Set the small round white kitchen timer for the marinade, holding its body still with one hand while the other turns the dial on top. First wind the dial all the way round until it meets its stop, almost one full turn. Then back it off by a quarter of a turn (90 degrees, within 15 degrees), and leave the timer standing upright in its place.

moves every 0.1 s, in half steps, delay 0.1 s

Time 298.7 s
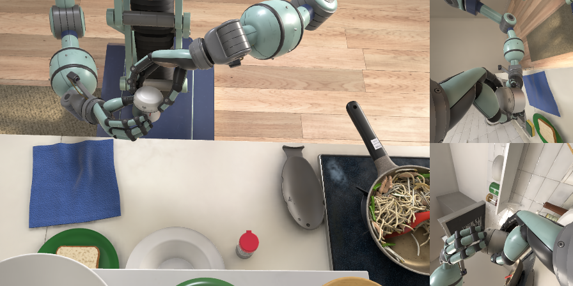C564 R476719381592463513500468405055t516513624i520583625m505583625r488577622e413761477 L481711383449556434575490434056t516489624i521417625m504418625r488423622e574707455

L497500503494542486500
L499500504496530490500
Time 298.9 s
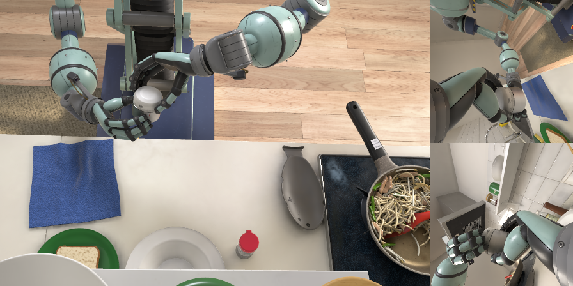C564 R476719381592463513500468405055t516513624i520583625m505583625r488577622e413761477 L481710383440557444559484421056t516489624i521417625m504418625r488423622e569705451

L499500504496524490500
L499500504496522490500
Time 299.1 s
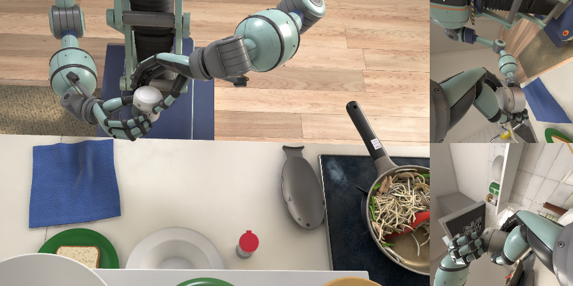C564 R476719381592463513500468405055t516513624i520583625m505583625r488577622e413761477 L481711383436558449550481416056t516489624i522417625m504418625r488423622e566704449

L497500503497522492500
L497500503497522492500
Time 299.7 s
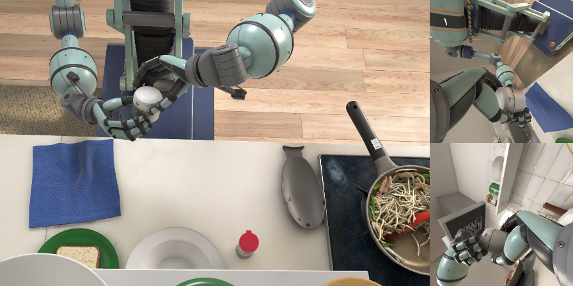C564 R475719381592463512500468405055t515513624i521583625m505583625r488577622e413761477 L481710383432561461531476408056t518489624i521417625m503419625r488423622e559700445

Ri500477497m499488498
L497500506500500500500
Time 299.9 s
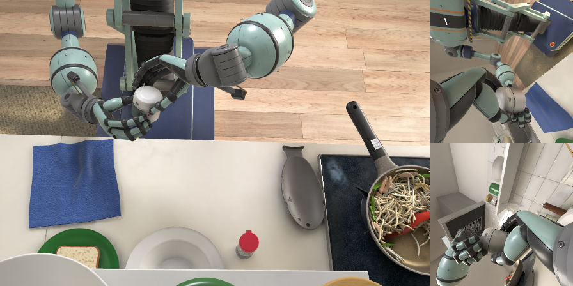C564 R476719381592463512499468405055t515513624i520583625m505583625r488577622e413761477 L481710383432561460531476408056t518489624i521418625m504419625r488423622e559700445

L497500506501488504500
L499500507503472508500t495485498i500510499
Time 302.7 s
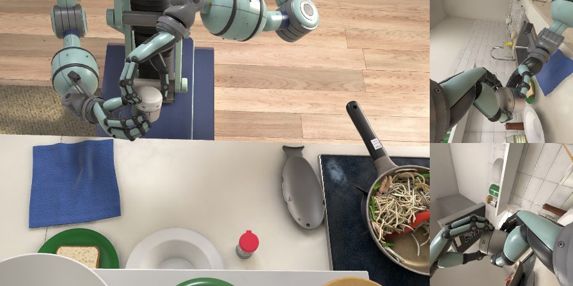C564 R475719381592462511498468405060t516511624i521585626m503585626r488577622e414762478 L480710384512561422591524533055t517488625i521418625m504419625r488425622e566718453

R456516499t500491500i500508500m500509499r500512500 L511480489
R448520496t500490500i500510500m500510499r500514500 L528478474t500467492
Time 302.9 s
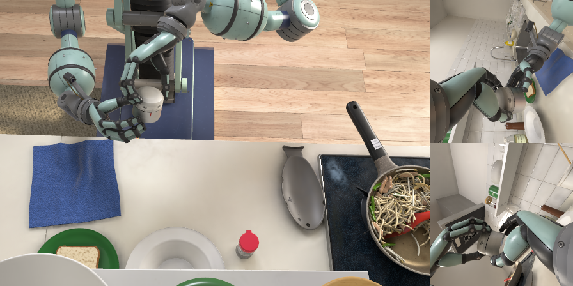C564 R471721380592462510498468405065t516509624i521588626m503588626r488581622e413762478 L481709383512561422591524533055t517488625i521418625m503419625r488425622e567718453

R442522497t499490500i500511500m500510500r500513500 L548484460503502497500
R443522498t499490500i500509500m501510500r500511500 L567498445507504496500
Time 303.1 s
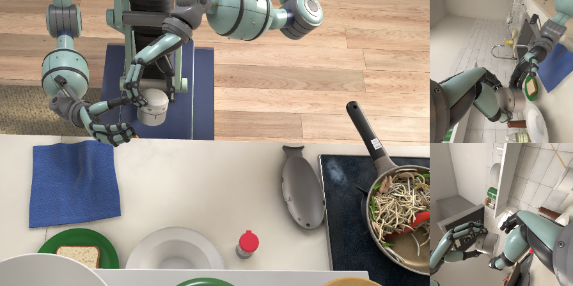C564 R466723380592462510497468405079t516502624i521595626m503595625r488591622e411762478 L485707379512561422592523533055t517488625i521418625m503419625r488425622e568715454

R445524497t500490500i500509498m501510500r500510500 L580512435510504496500
R449520498t500491499r500509500 L585528432511504494500
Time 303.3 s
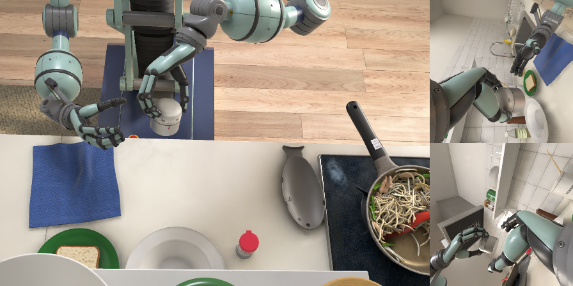C564 R460725379592462511498468405092t515495624i521602625m504601626r488598622e408762478 L493707372512564424593520532055t516488624i521418625m503419625r488425622e572712455

R459516499500500500500i500503499r500507500 L587540434510506493500
R473510502 L584550437510506493500
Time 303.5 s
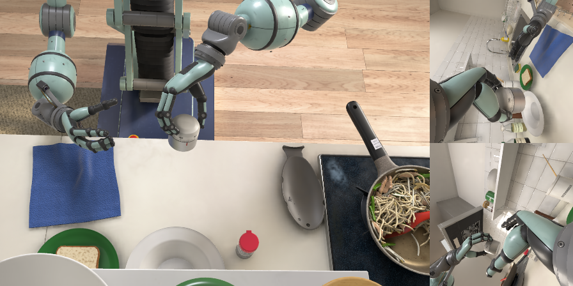C564 R455727379592462510497468405096t515490624i521603625m504606625r488604622e406762478 L503711364512567427594517531055t516488624i521418625m503419625r488425622e576710457

R489504503 L580558441511504494500
L577564441511504494500
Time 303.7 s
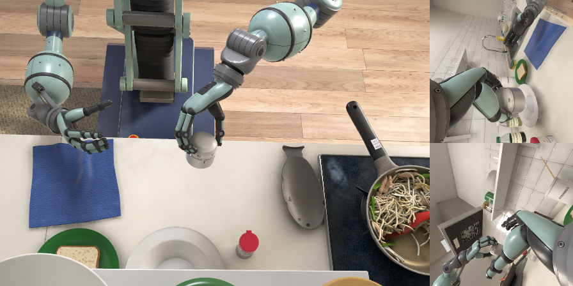C564 R453728378592462510497468405096t515488623i521605624m504606625r488606622e405762478 L512717357512570429595513530055t516488624i521418625m503419625r488425622e579709459

R497500503 L573572445511506491500
L566578450511506491500
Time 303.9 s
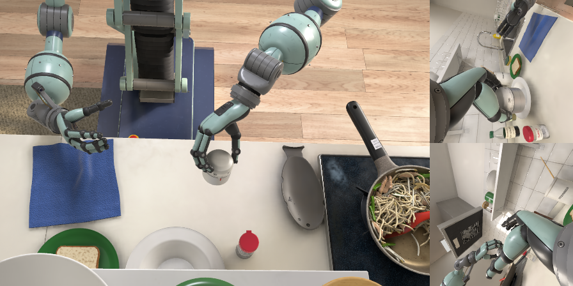C564 R453728378592462510497468405096t515488623i521606624m504606625r488607622e405762478 L521724350512573432595510528055t516488624i521418625m503419625r488425622e579709459

L562582454511504491500t500468493
L557584461510504493500
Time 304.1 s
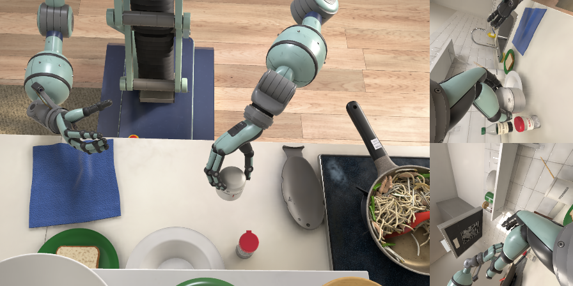C564 R453728378592462510497468405096t515488623i521606624m504606625r488607622e405762478 L529733345513575436596506526055t516488624i521418625m503419625r488425622e577710457

L548584468510504493500
L538580475508504494500
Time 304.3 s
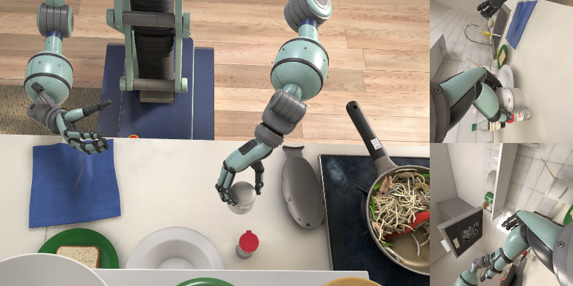C564 R452728378592462510497468405096t515488623i521606624m504606625r488607622e405762478 L535743340513578439597503525055t515488624i521418625m503419625r488425622e573712455

L527570484
L518560496
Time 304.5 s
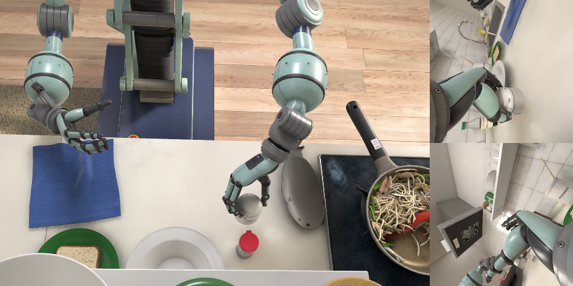C564 R453728378592462510497468405096t515488623i521606624m504606625r488607622e405762478 L539752337513579441597501523055t515488624i521418625m503419625r488425622e567713452

L510544504
L503526508
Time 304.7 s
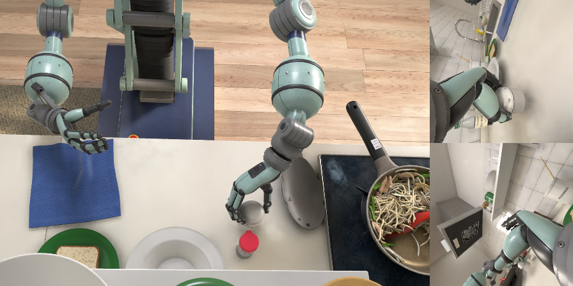C564 R452728378592462510497468405096t515488623i521606624m504606625r488607622e405762478 L541758335513579441597501523055t515488624i521418625m503419625r488425622e564715451

L497508509
hold
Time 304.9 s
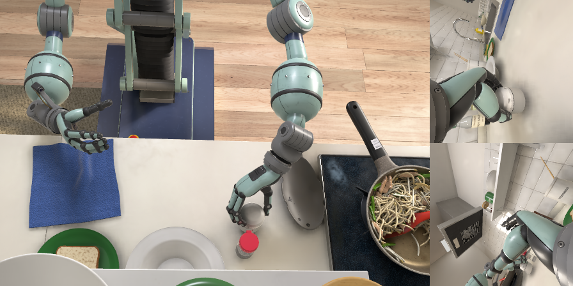C564 R453728378592462510498468405096t515488623i521606624m504606625r488607622e405762478 L542761335513579441597501523055t515488624i521418625m503419625r488425622e562716450

hold
L499492513501500499500
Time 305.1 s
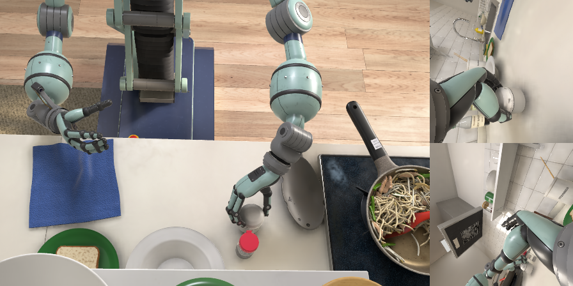C564 R452728378592462510497468405096t515488623i521606624m504606625r488607622e405762478 L541761335513579441597501523055t515488624i521418625m503419625r488425622e562716450

hold
hold
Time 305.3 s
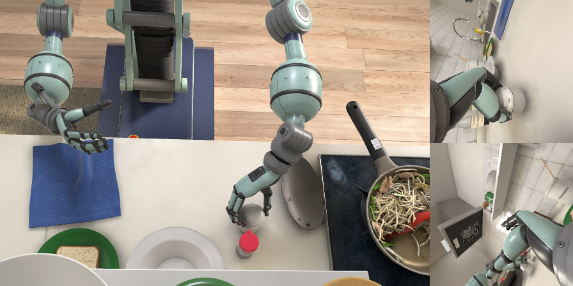C564 R453728378592462510498468405096t515488623i521606624m504606625r488607622e405762478 L542761335514580441597500523055t515488624i521418625m503419625r488425622e562716450

L497498511
L497502511
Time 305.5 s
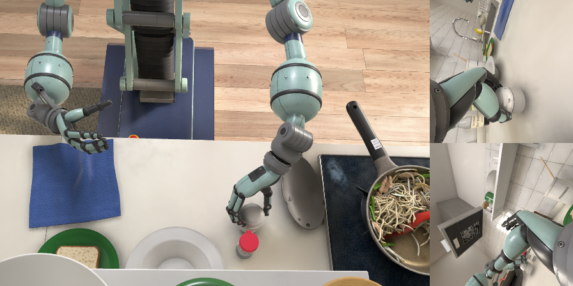C564 R453728378592462510498468405096t515488623i521606624m504606625r488607622e405762478 L542761335514580441597500523055t515488624i521418625m503419625r488425622e561716450

L499504513500498500500
L500504514501498501500
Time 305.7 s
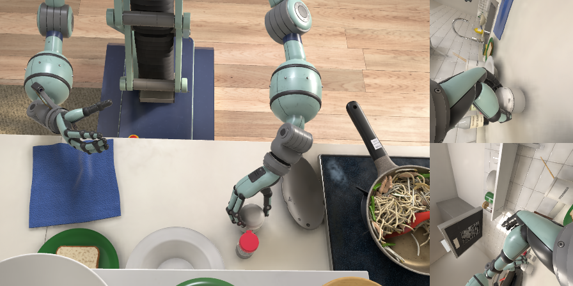C564 R453728378592462510498468405096t515488623i521606624m504606625r488607622e405762478 L542762335514580441597500523055t515488624i521418625m503419625r488425622e561716450

L500506514
L497506514
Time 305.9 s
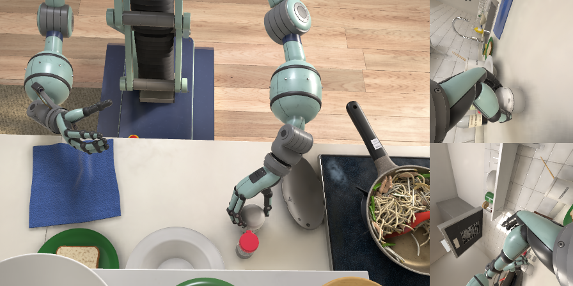C564 R453728378592462510498468405096t515488623i521606624m504606625r488607622e405762478 L542763335513580442597501523055t515488624i521418625m503419625r488425622e561716450

L496508516500500500500
R499500504 L496494513
